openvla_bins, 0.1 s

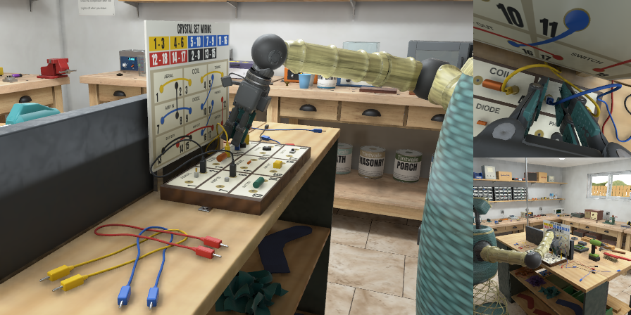R -5 -59 1186, -36 85 38, 36 -25 90, 24. Base. Camera 1219, 2 -96 -27

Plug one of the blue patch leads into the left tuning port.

129 126 127 128 128 128 55 128 128 128
